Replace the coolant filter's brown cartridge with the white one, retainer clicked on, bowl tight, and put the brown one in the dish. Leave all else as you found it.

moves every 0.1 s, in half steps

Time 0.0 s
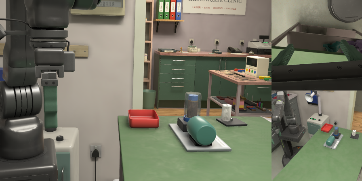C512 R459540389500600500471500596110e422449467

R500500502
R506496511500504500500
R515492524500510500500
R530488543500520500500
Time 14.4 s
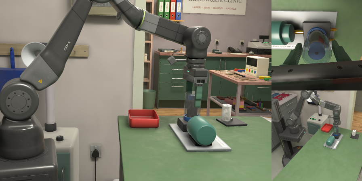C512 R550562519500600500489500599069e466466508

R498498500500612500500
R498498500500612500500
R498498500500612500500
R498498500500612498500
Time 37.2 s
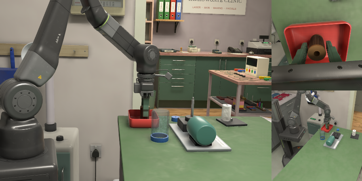C512 R508579540500600500508500400053e445457515

hold
hold
hold
R498482498
R500462498
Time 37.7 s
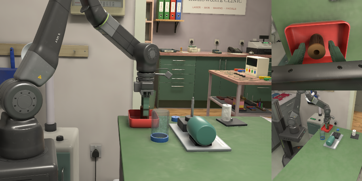C512 R508577540500600500508500400054e445456515

R506436499
R518424502
R552440507501502496500
R585468512500502492500
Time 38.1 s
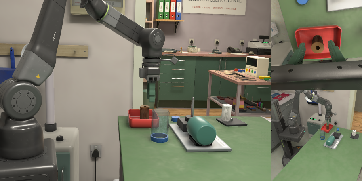C512 R516564541502600500508500400054e442454512

R603490514500504490500
R606496512500504490500
R606498512500504490500
R606500512500502490500
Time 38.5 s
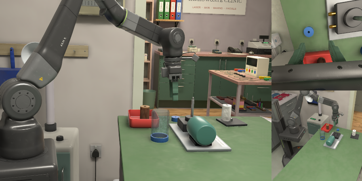C512 R540563544509600500505499400054e455461516

R605500514502502490500
R605498514503504488500
R604498512501504488500
R604500512500504490500
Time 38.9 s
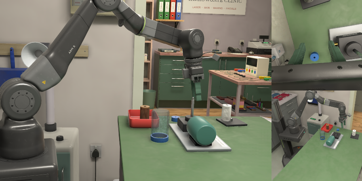C512 R562563547516599500503500400054e468471521

R606500512500504490500
R605498514501502488500
R597498515500502490500
R588498511502504490500
